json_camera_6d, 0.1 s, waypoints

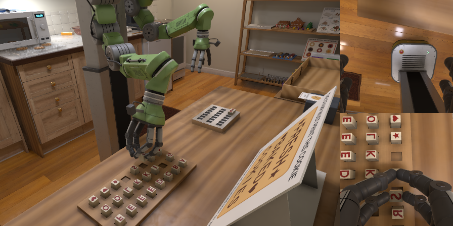R -88 115 695, -26 96 8, -80 -26 54, 0, tips 18 -6 146, 18 7 146, -18 15 147, -18 -17 146. L 164 -244 1252, 2 89 46, -46 41 -78, 126, tips 18 74 147, 18 -74 147, -18 -74 147, -18 74 147. Base. Camera 486, -2 -89 -46
{"right": {"position": [-0.088, 0.115, 0.695], "rotation": [-0.541, -0.081, -0.837, -0.799, -0.262, 0.542], "gripper": 0.000, "thumb": [0.018, -0.006, 0.146], "index": [0.018, 0.007, 0.146], "middle": [-0.018, 0.015, 0.147], "ring": [-0.018, -0.017, 0.146]}, "left": {"position": [0.164, -0.244, 1.252], "rotation": [0.886, 0.201, -0.419, -0.464, 0.413, -0.784], "gripper": 0.126, "thumb": [0.018, 0.074, 0.147], "index": [0.018, -0.074, 0.147], "middle": [-0.018, -0.074, 0.147], "ring": [-0.018, 0.074, 0.147]}, "base": [0.000, 0.000, 0.000]}

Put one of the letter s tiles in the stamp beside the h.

{"right": {"position": [-0.020, 0.071, 0.744], "rotation": [-0.542, -0.082, -0.837, -0.798, -0.262, 0.543], "gripper": 0.000, "thumb": [0.018, -0.004, 0.145], "index": [0.018, 0.004, 0.144], "middle": [-0.018, 0.010, 0.145], "ring": [-0.018, -0.012, 0.145]}, "left": {"position": [0.164, -0.244, 1.253], "rotation": [0.886, 0.200, -0.419, -0.464, 0.412, -0.784], "gripper": 0.126, "thumb": [0.018, 0.074, 0.147], "index": [0.018, -0.074, 0.147], "middle": [-0.018, -0.074, 0.147], "ring": [-0.018, 0.074, 0.147]}, "base": [0.000, 0.000, 0.000]}
